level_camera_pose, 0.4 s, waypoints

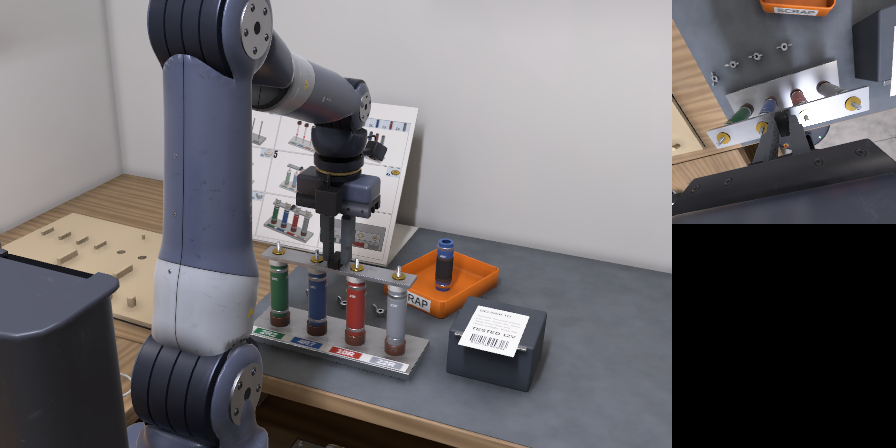R 8 495 1011, 0 100 0, 92 0 -40, 17. Camera 652, 0 41 91, 100 -1 0
R502624503500600500592500460017

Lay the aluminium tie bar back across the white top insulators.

R502624503500600500592500460032
